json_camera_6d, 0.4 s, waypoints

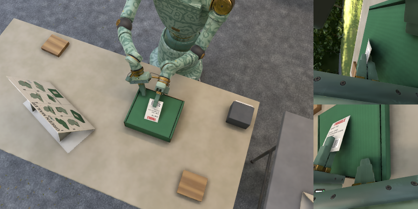R -71 -64 1467, 23 83 50, -92 2 38, 0. L -9 3 1414, -34 94 -4, 11 8 99, 0. Base. Camera 2140, 1 -41 -91
{"right": {"position": [-0.071, -0.064, 1.467], "rotation": [-0.307, 0.551, -0.776, -0.924, 0.023, 0.382], "gripper": 0.000}, "left": {"position": [-0.009, 0.003, 1.414], "rotation": [-0.935, -0.332, 0.127, 0.107, 0.078, 0.991], "gripper": 0.000}, "base": [0.000, 0.000, 0.000]}

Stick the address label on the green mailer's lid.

{"right": {"position": [-0.071, -0.061, 1.472], "rotation": [-0.302, 0.554, -0.776, -0.927, 0.020, 0.375], "gripper": 0.000}, "left": {"position": [-0.007, 0.007, 1.435], "rotation": [-0.935, -0.334, 0.123, 0.110, 0.057, 0.992], "gripper": 0.015}, "base": [0.000, 0.000, 0.000]}
